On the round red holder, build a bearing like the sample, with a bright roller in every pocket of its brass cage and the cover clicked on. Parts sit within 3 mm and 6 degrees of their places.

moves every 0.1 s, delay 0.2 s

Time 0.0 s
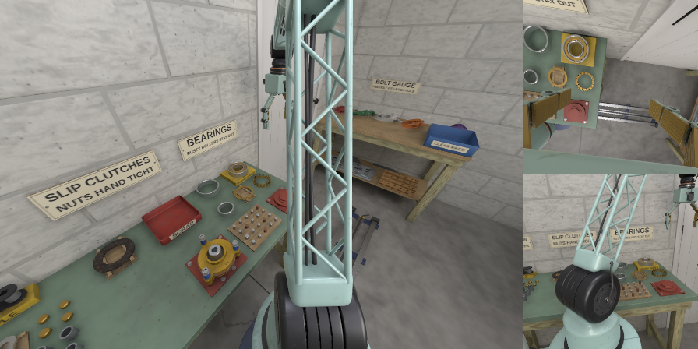C536 R524581481500600500564500576176e527461369

hold
B500503500
B500512500
B500525500
B500537500
B500547500
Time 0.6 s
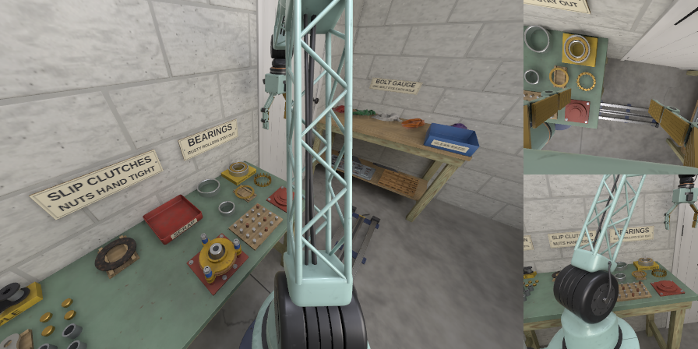C536 R524582481500600499564501576176e527461369

B500556499
B500562499
B500564500
B500563500
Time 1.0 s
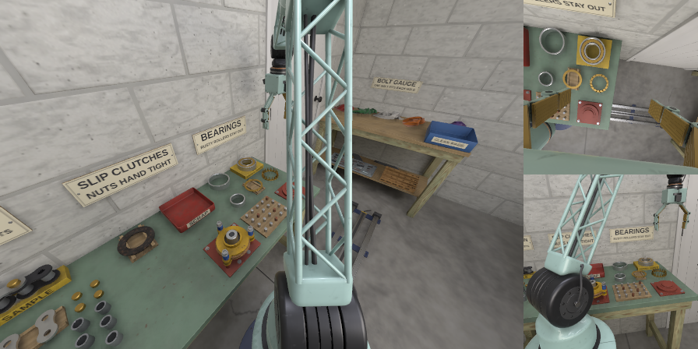C536 R524581481500600500564500576176e527461369

B500560500
B500555499
B500548499
B500538500
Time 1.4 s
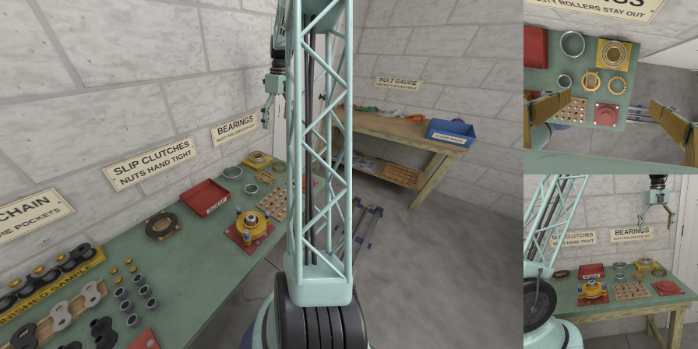C536 R524581481500600500564500576176e527461369

B500527500
B500514500
hold
hold
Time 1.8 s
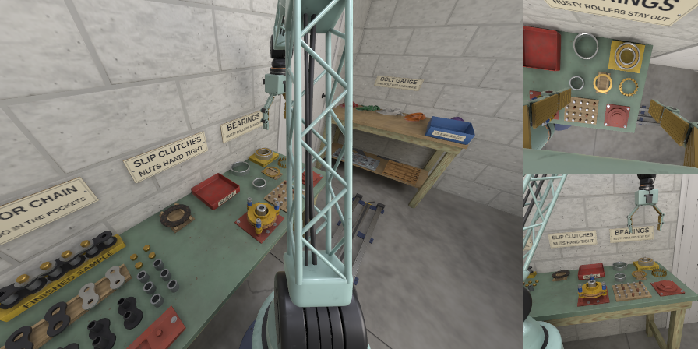C536 R524581481500600501564499576176e527460369

hold
hold
hold
R503507502500499500460
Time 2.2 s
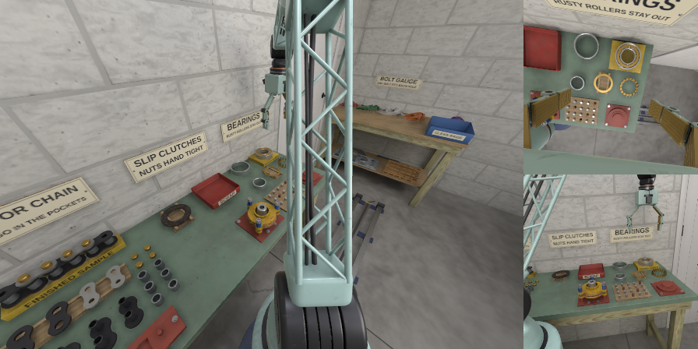C536 R524581481500600500564500576176e527461369

R506515505500499500460
R510527509500498500460
R513534512500497500460
R516542515500495500473
R518546516501495500500
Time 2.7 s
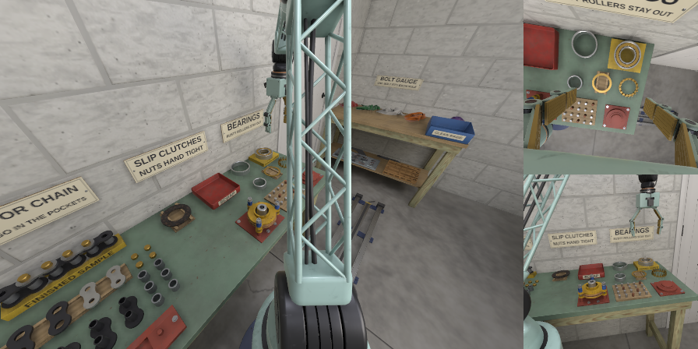C536 R527589484500600500563500578143e529464374

R519548517501496500500
R519547517501496500500
R518547517501495500500
R519547516501495499500
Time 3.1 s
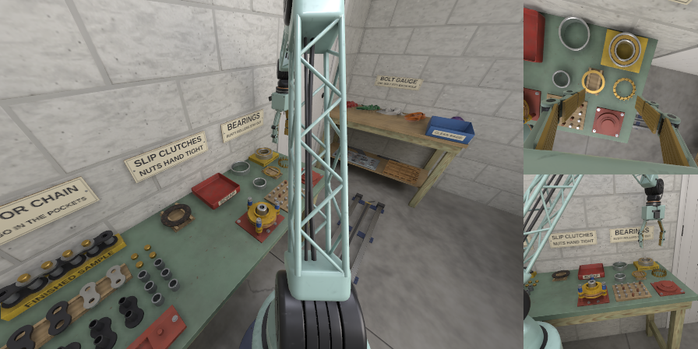C536 R535608490500600499557501582124e532474386

R518548515502496499500
R515549514502496500500
R512545510502497500500
R508540507
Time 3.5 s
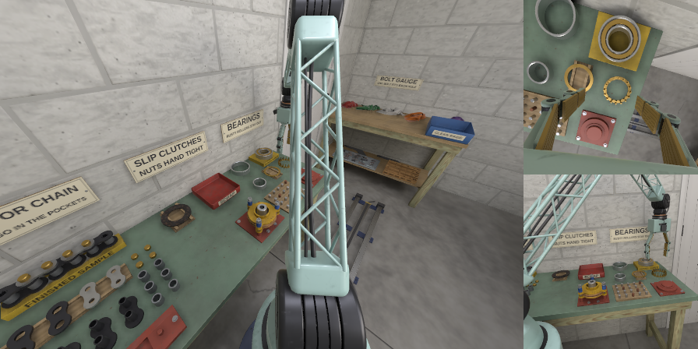C536 R542628497500600499552501585124e537485397

R504529503
R501519501
R500509500501499499500
hold
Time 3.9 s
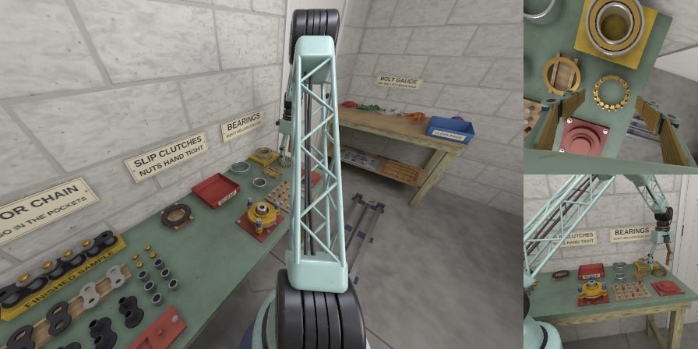C536 R545642499499600499550501587124e538492403

R500499500
hold
R500501500
R500505500
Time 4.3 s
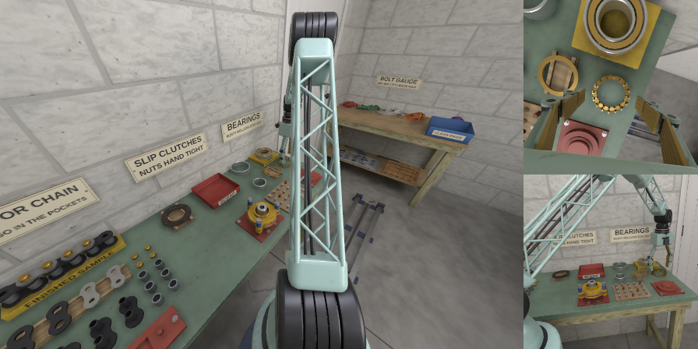C536 R545644499500600500549500587124e538492403

R500511500
R500517501
R500519501
R500517500
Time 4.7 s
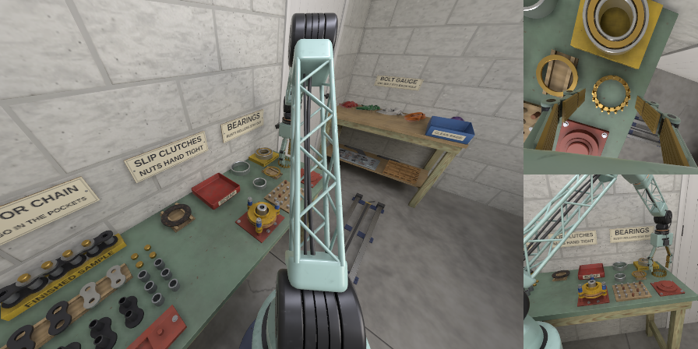C536 R545647499500600500549500587124e538494404

R500512499
R500505500
hold
hold
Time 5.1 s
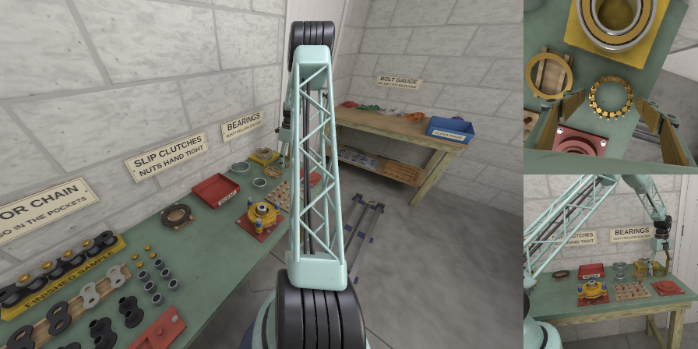C536 R545653499500600500549500587124e538496406

R500500500501500500472
hold
hold
hold
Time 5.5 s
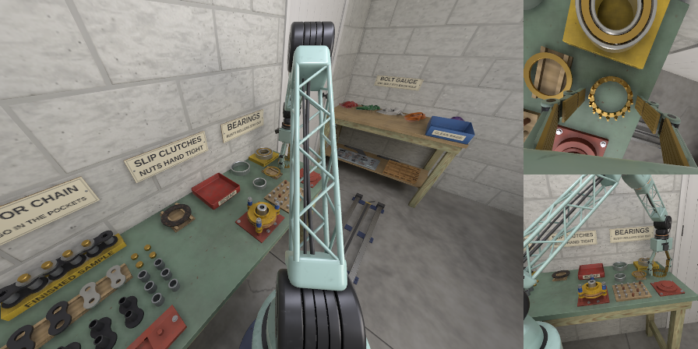C536 R545653499500600500549500587124e538496406

hold
hold
hold
hold
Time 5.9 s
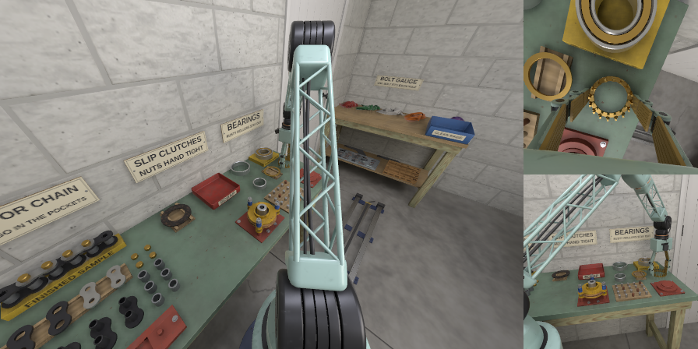C536 R545653499500600501549499587104e538496406

R500496500
R500489500
R503480496
R508473489
R516476479
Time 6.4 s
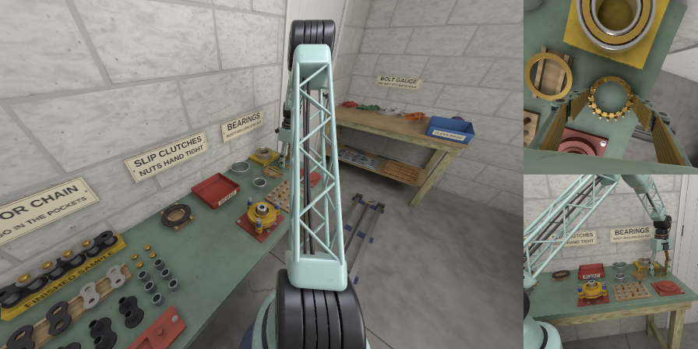C536 R545651499500600501549499587104e538494404

R525485469
R531496461
R533500458
R533500459498499500500
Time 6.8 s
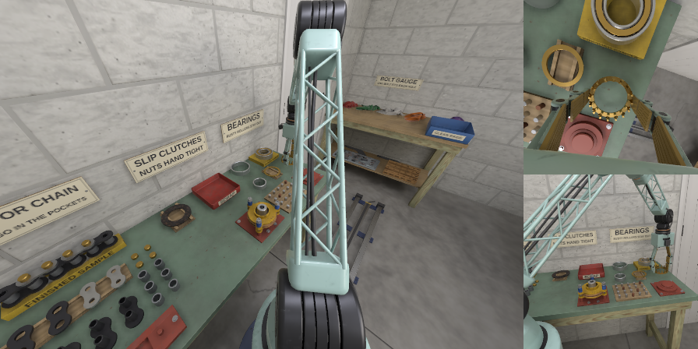C536 R553643489500600502549498587104e543484395

R532500459
R531500461
R527499465
R522499473
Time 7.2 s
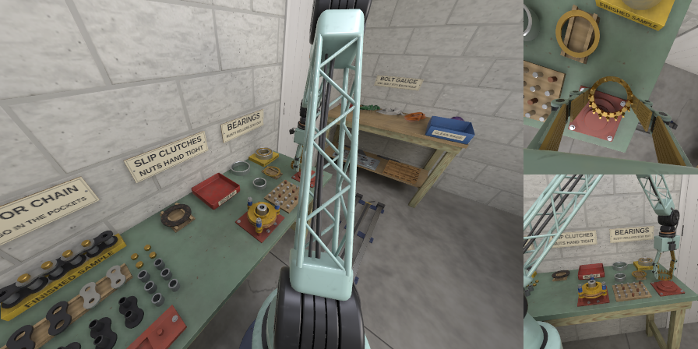C536 R566643472499600502548499588104e551476386

R515499481
R509500489
hold
hold
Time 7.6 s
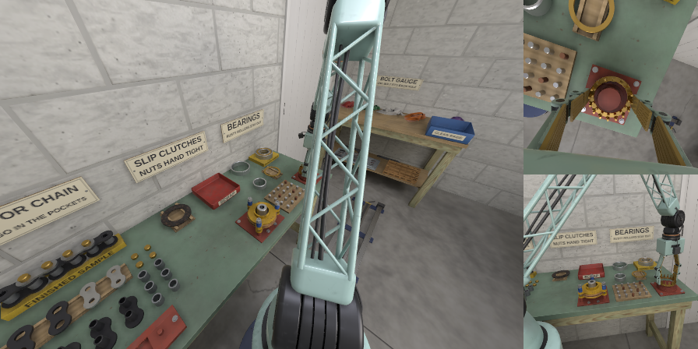C536 R574643462499600501548499587104e555473382

hold
hold
hold
hold
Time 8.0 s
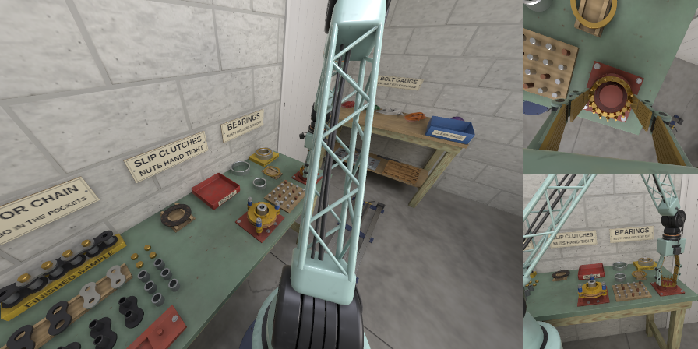C536 R575643462500600500548500588104e555474382

R500499501
hold
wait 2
R501503500500499500500
R501507500
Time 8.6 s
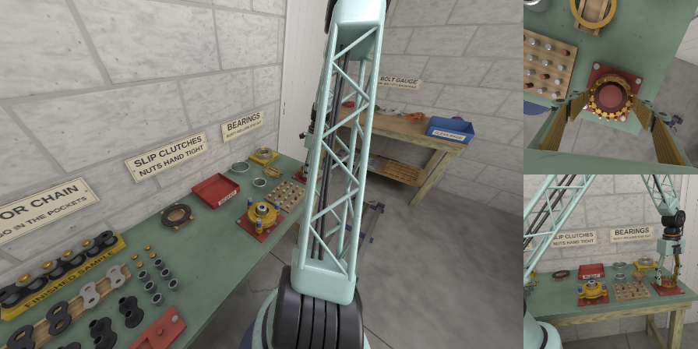C536 R575643462500600500548500587104e555474382

R500509500
R500507500
R500505500
R500504500500500500512
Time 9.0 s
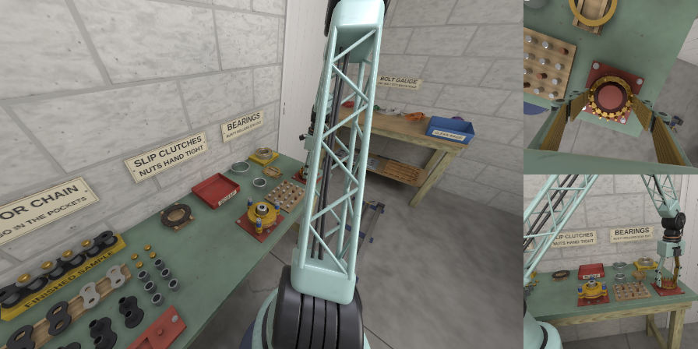C536 R575647462500600500548500588104e556475384

hold
R500501500
hold
hold
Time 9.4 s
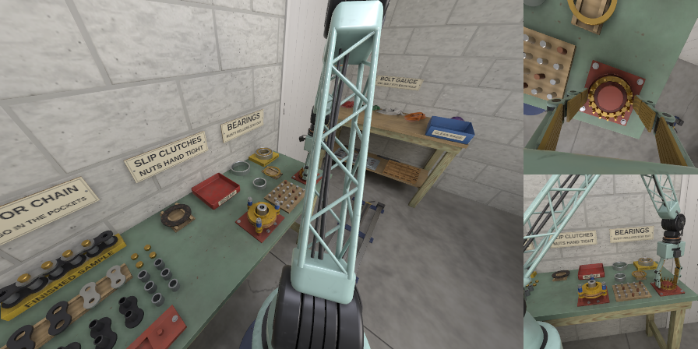C536 R575648462500600500548500588116e556476385

hold
R500492500
R499484499500500500460
R496476495498501497460
R492475490496502494460
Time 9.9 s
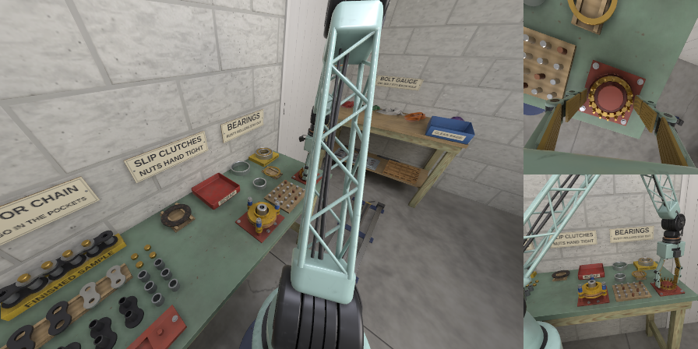C536 R575646462500600500548500588116e555474383

R486483484493503490460
R483493477490504486460
R480501475488505484460
R479500474488505484460
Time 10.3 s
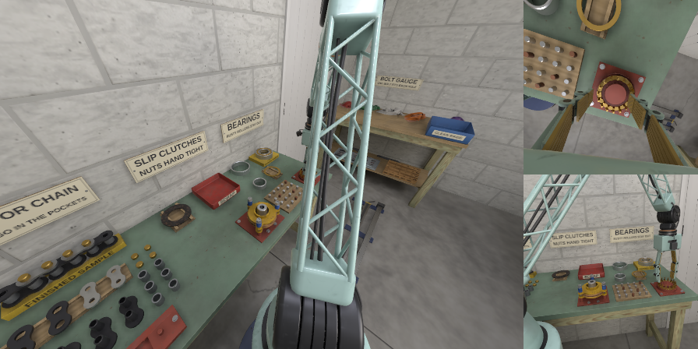C536 R571638457509599494551501586076e546470380

R480500475488505484465
R479500475488505484500
R480500475488505484500
R480501475488505484500
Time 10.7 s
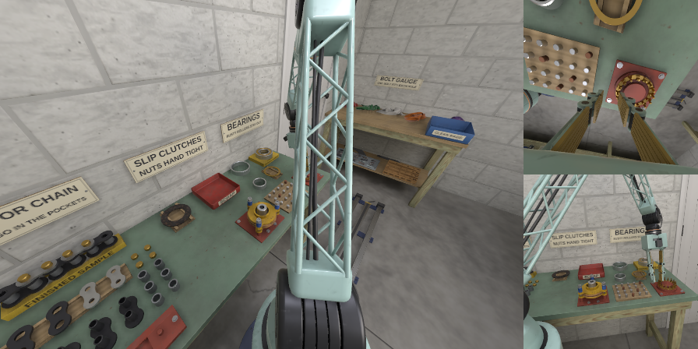C536 R563637446529593478557501582025e533473385

R481504477489505485500
R484508480490505487500
R489512486493503492500
R494514493496502496500
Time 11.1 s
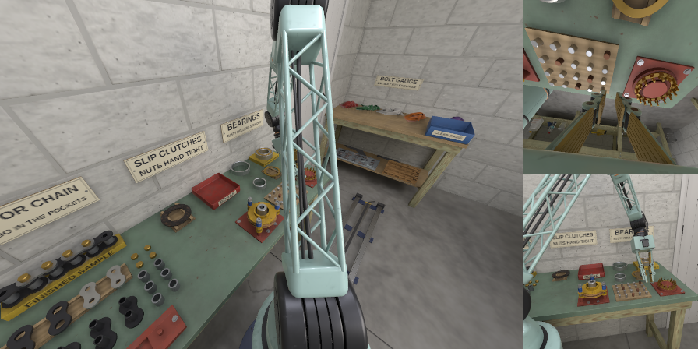C536 R555638437546581464562500578025e520480392

R498509497
hold
hold
hold
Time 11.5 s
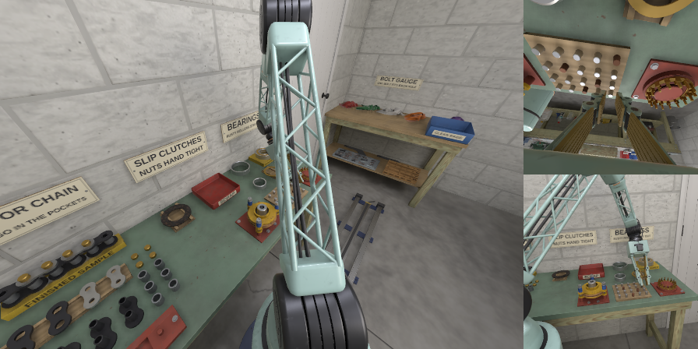C536 R553643434549577459564500577025e518484396

R500506501
R500511501
R500512501
R501509500
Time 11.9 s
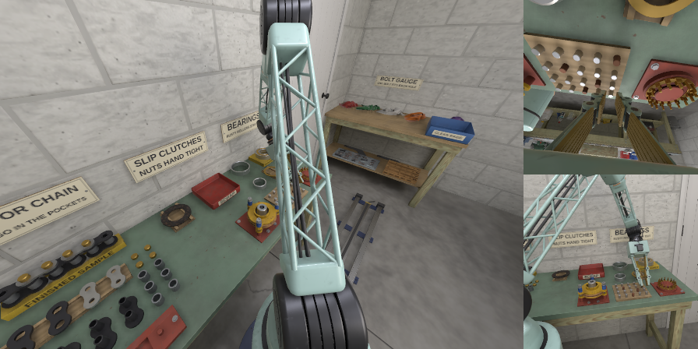C536 R553644434549577459564500577025e518486397

hold
R500503500
hold
R500500500500500500484
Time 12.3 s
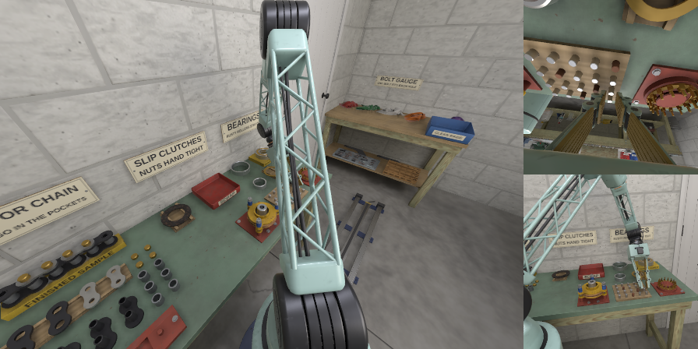C536 R553647434549577459564500576025e518487399

hold
hold
hold
hold
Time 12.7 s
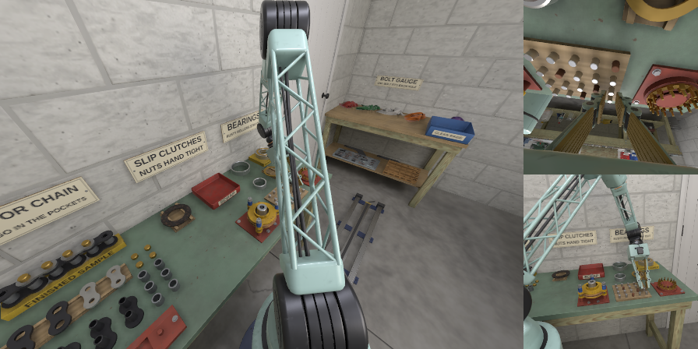C536 R553647434549577459564500576022e518487399

hold
R500496500
R500489500
R501479503
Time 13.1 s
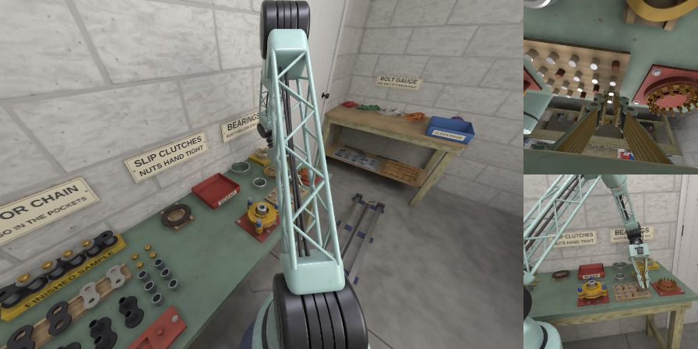C536 R553647434549577459564500576013e518487398

R504471507
R511471516
R520480528
R525492535
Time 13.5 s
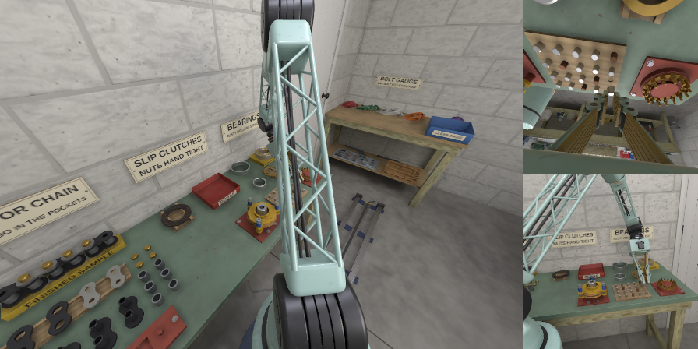C536 R555636437549577460564500577013e520482394

R525499535
R520501529
R514501520
R508501511
